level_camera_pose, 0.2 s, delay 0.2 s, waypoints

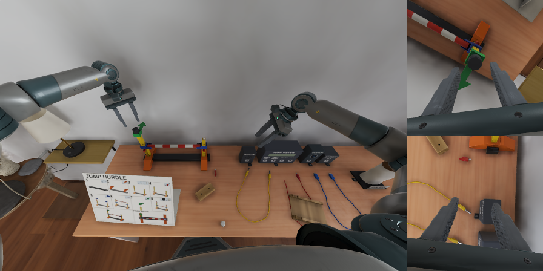R 290 545 455, -38 93 4, 9 0 100, 61. L -385 489 534, -1 100 -1, -79 -1 -61, 55. Base. Head -9 48. Camera 851, 0 75 66, 100 0 0
R572636364462593504509500600061 L404622383499600499421499439055 B500500500 E500500

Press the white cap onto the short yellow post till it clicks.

R572637363 L404621383499600500421499439055 E496501
